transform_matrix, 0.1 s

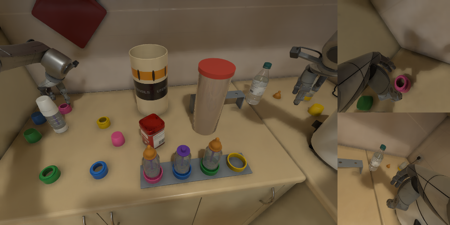R 514 -496 223, 0 0 -100, 70 -71 0, 45, tips 14 20 134, 26 81 136, 7 82 135, -11 44 71. L 818 415 68, 0 0 -100, -34 -94 0, 71, tips 11 -7 134, 26 -94 136, 7 -94 136, -11 -43 71. Base. Head -8 42. Camera 139 -13 546, 73 -10 -67, -14 -99 0
right matrix: 0.710 0.704 -0.002 0.514 0.704 -0.710 0.004 -0.496 0.002 -0.004 -1.000 0.223; gripper: 0.045; thumb: 0.014 0.020 0.134; index: 0.026 0.081 0.136; middle: 0.007 0.082 0.135; ring: -0.011 0.044 0.071
left matrix: 0.941 -0.338 0.001 0.818 -0.338 -0.941 0.002 0.415 0.000 -0.002 -1.000 0.068; gripper: 0.071; thumb: 0.011 -0.007 0.134; index: 0.026 -0.094 0.136; middle: 0.007 -0.094 0.136; ring: -0.011 -0.043 0.071
base: 0.000 0.000 0.000
head: -0.137 0.734

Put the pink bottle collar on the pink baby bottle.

right thumb: 0.013 0.020 0.134; index: 0.026 0.081 0.135; middle: 0.007 0.081 0.135
left matrix: 0.941 -0.338 0.001 0.818 -0.338 -0.941 0.002 0.415 0.000 -0.002 -1.000 0.055; thumb: 0.012 -0.008 0.134
head: -0.135 0.731
